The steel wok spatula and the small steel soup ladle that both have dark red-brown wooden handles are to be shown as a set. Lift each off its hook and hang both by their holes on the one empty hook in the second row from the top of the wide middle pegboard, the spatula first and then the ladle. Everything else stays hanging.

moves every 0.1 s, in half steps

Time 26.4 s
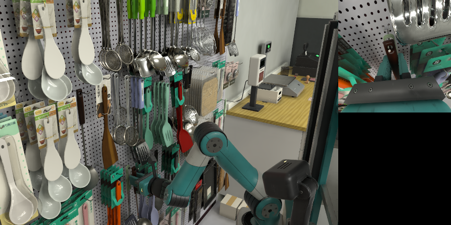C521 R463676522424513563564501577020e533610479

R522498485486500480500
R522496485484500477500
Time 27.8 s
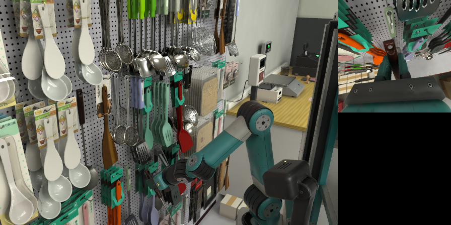C521 R483671506439560553562494578020e570593484

R520498479498500497500
R508500491
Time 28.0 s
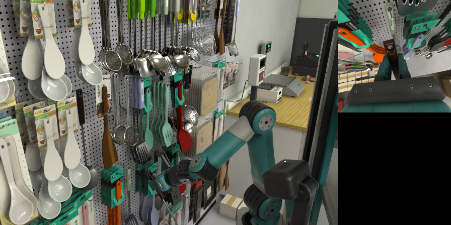C521 R485670503440561552562494578020e571593483

R503500498
hold
hold
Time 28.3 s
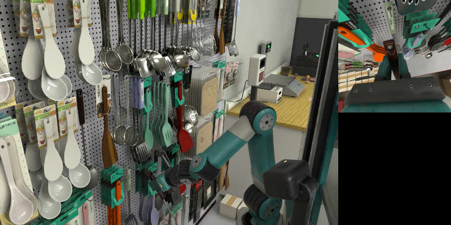C521 R486670503440561552562494578020e572593484

R500496500
R500490500e501490502
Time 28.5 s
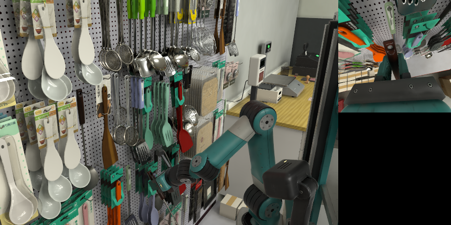C521 R486670503440561552562494578020e572593484

R500480500e500480500
R500470500e500468500
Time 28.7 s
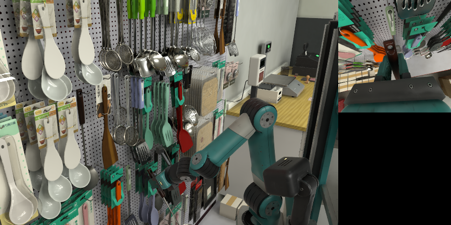C521 R486667503440561552562494578020e572591484

R500460500499500498500e501462502
R500450500e505456501
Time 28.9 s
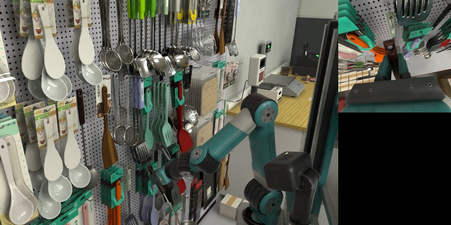C521 R486662503440561552562493578020e572586484

R500448500e506456503
R500454500e503458501
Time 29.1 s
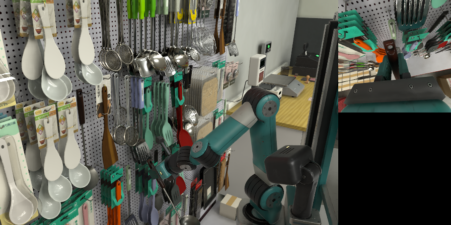C521 R486658503440561552562494578020e573582484

R500460500e500460500
R500458500e500458500
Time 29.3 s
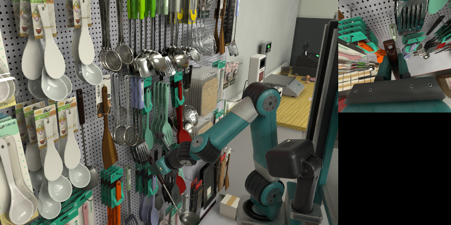C521 R486652503440561552562494578020e573577484

R500458500e500458500
R500456500e500458500
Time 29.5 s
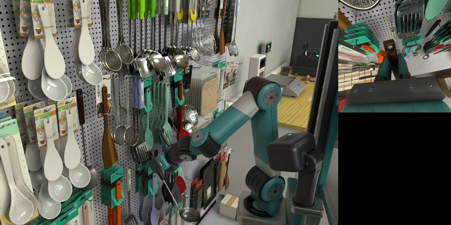C521 R485648503440561552562494578020e573573484

R502460499e500458500
R502458499e500458500
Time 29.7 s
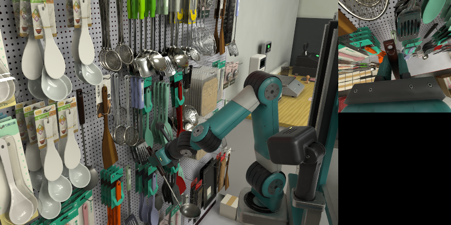C521 R486643503440561552562494578020e573568484

R500458500e500458500
R500454500e500458500
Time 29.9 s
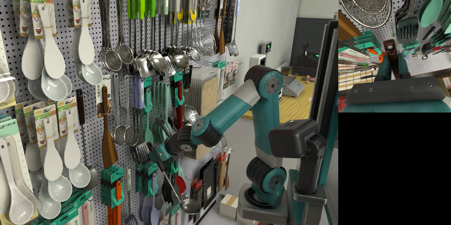C521 R486638503440561552562494578020e573563484

R500458500e500458500
R500458500e500458500
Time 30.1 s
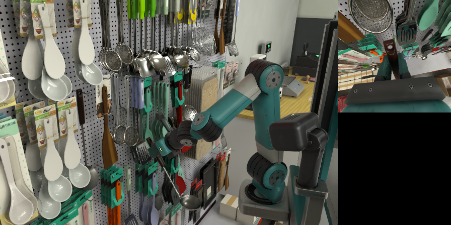C521 R486634503440561552562494578020e573559484

R500460500e499458498
R500460500e500460500
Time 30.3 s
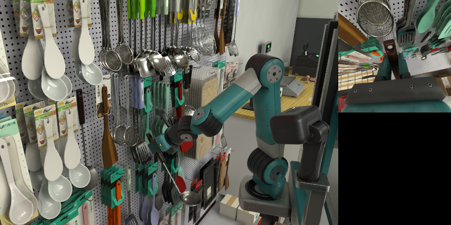C521 R486629503440561552562494578020e573554484

R500458500e500458500
R502460499e500458500
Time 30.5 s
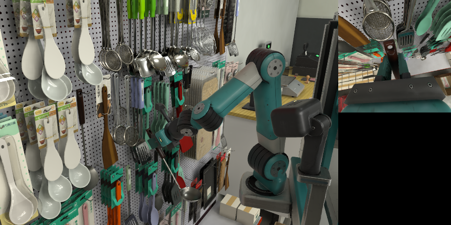C521 R486625503440561552562494578020e573550484

R500458500e500458500
R500460500e499458498
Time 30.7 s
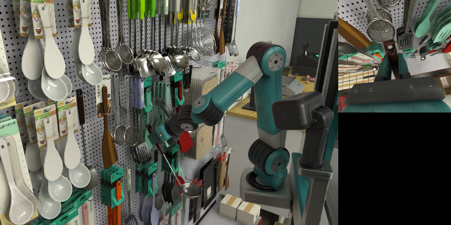C521 R486622503440561552562494578020e573545484

R500468500e494460497
R502480499e492470498
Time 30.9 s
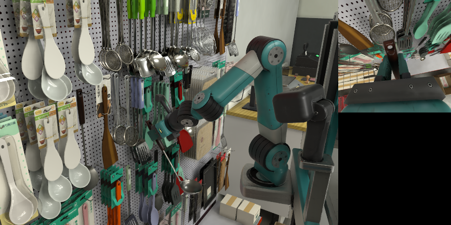C521 R486617503440561552562494578020e572541484

R499490498
hold
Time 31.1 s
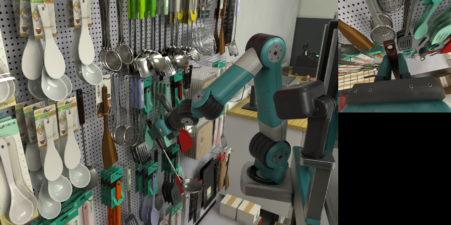C521 R486617503440561552562494578020e572539484

R500498500
hold
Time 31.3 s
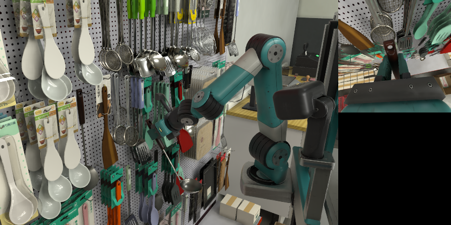C521 R486617503440561552562494578020e572539484

hold
R496492493
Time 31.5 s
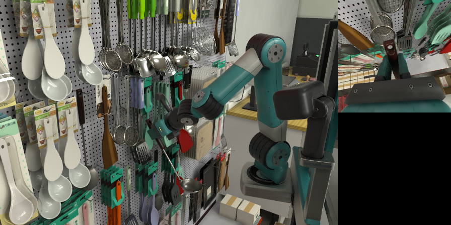C521 R486617503440561552562494578020e572539484

R489484485
R481474472500498500500
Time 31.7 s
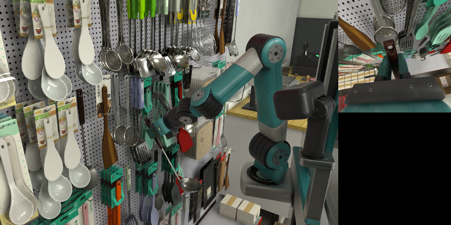C521 R484615501440561552562493579020e572539483

R474464462
R466450448499498503500
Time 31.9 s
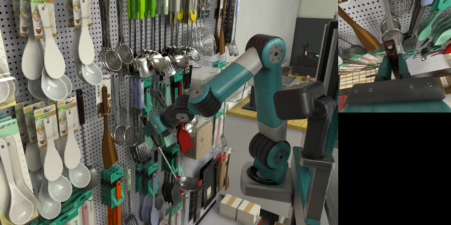C521 R482611497440561551561494579020e571539482

R459442441498498504500
R454434432499496503500
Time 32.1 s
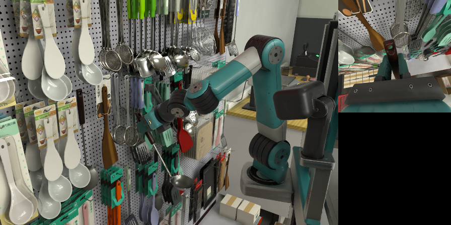C521 R476603489439561550560495580020e570540481

R451434431498496501500
R451434431
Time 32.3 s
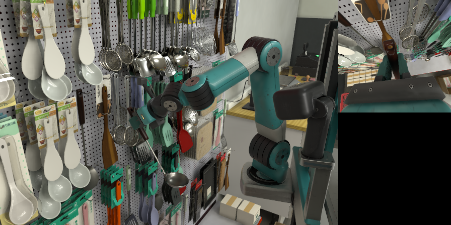C521 R471596482438561549559496580020e567540478

R450432429499498503500
R450432429500496504500
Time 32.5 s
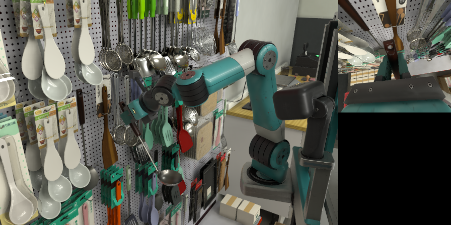C521 R466589474437561548559496581020e563542474

R449432432
R446442450500498504500
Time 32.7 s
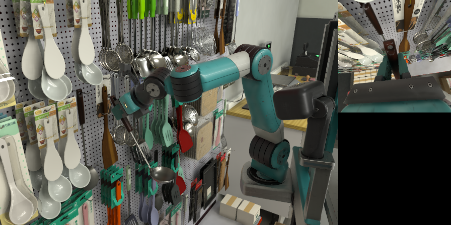C521 R460582467436560548558497582020e559545469

R441452469501498506500
R445470492501498506500
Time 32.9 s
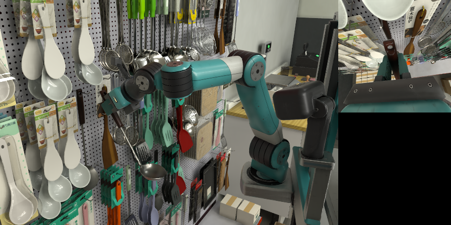C521 R454578464434559548557498582020e553548465

R453484506503500505500
R464490514503500505500
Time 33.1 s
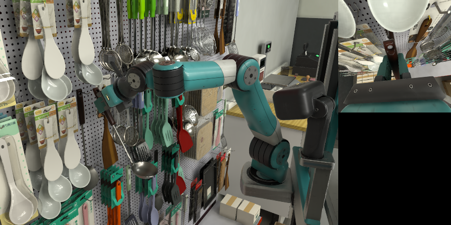C521 R450577465434557548557498582020e548551464

R476496511
R488498507
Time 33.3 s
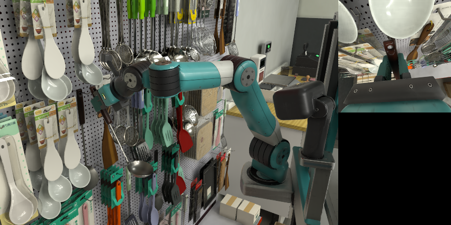C521 R447576467433556548557498582020e547552464

hold
hold
hold
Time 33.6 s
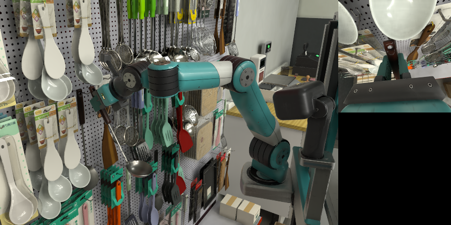C521 R447576467433556548557498582020e546552464

hold
R500502500501500502500
R498504504502500503500
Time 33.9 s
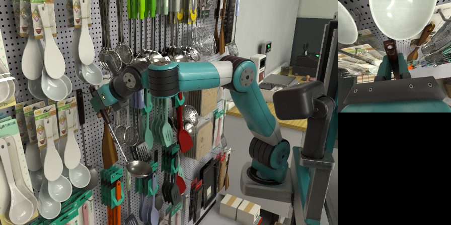C521 R447576467432555549557498582020e546552464

R494506506502500503500
R492506507502500503500
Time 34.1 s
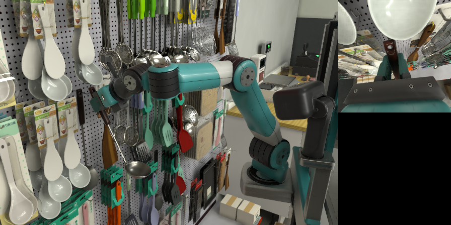C521 R446577467432554549557498582020e547551464

R493506504503498505500
R493504504503500505500
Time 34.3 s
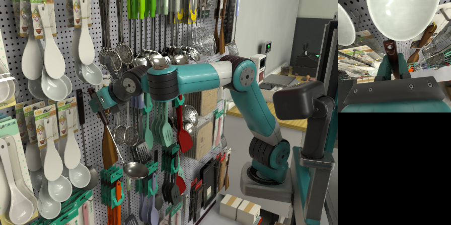C521 R445577468431553549557498582020e547551464

R492504507502500503500
R491506505503500505500
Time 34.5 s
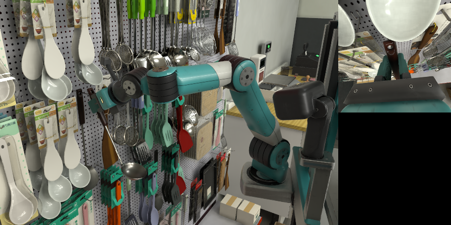C521 R444578469430550550557498582020e546551465

R494504506504500507500
R493506504506500506500
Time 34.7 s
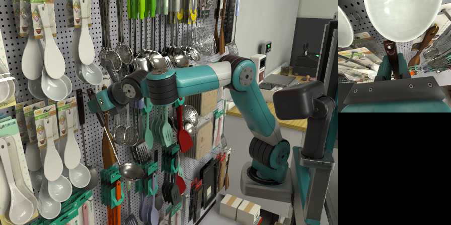C521 R443579469428547551557499582020e546551465

R492504507507500508500
R491504505506500510500
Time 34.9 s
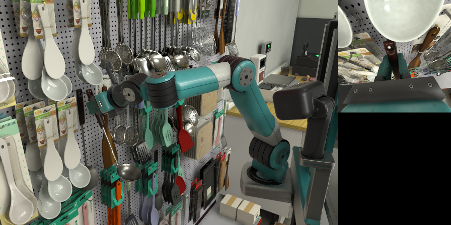C521 R442579470427544552557498582020e546552465

R491504505506500510500
R491504505507500512500
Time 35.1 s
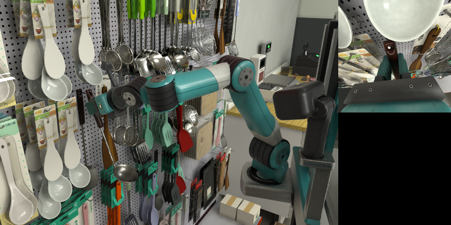C521 R442580470425541553557499582020e546552464

R492502507509500511500
R492502507509500511500
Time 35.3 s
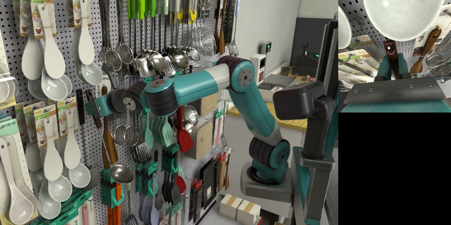C521 R441580471423534554557499582020e545552464

R491504505510500513500
R490502506509500516500
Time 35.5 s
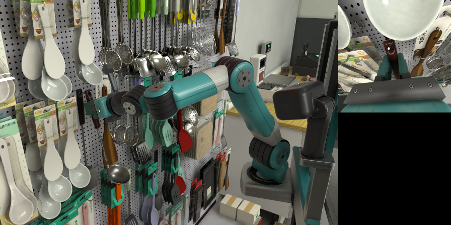C521 R440581472422528555557499582020e545553464

R490500506510500517500
R491500508513500518500
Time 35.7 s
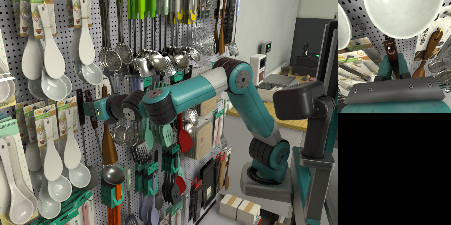C521 R438581472420521556557500582020e543554463

R492500507513500518500
R491498505512500516500
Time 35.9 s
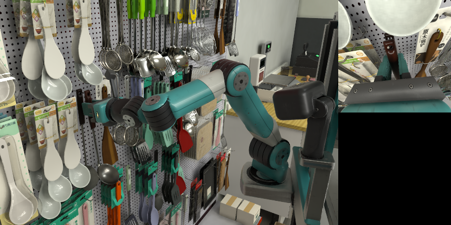C521 R437581473419513557557499582020e542555463

R490496506510500517500
R490500506509500516500
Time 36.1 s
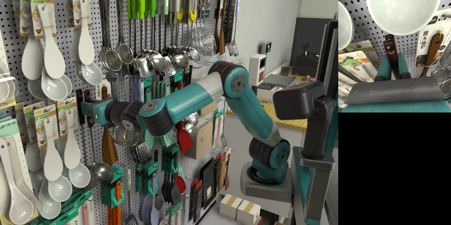C521 R436580474418505557557500582020e540556462

R492502507509500511500
R495500503506500506500
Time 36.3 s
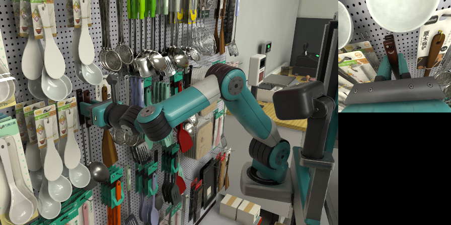C521 R435581474418500557557500582020e539557461

hold
hold
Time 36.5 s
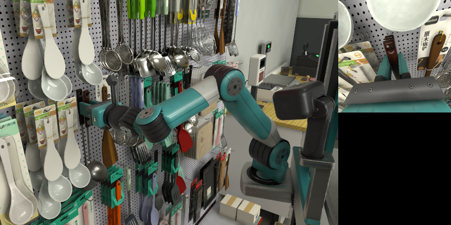C521 R435581475418498557557500582020e538558461

hold
R500500500501500502518
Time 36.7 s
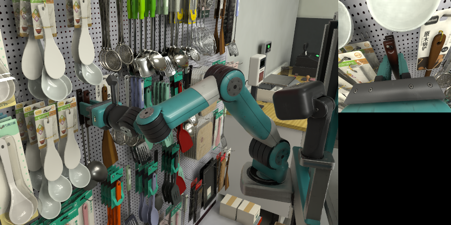C521 R435581475418498557557500582020e538558461

hold
R500500500500500500500
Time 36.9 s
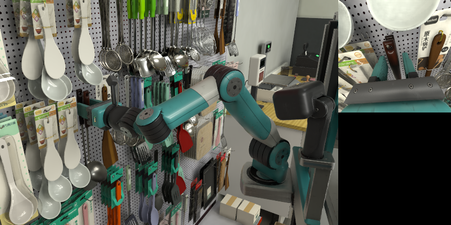C521 R435581475418498557557500582038e538558461

hold
R503500498
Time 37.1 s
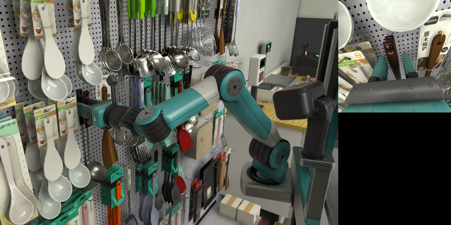C521 R435580475418498557557500582038e538558461

R510500494
R522500485
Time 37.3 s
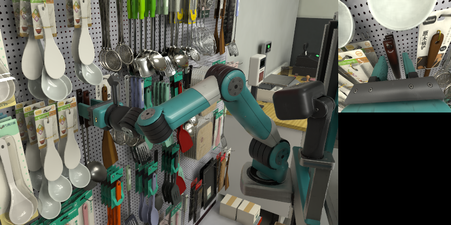C521 R436581474418498557557500582038e539557461

R536500475
R546500471498500497509
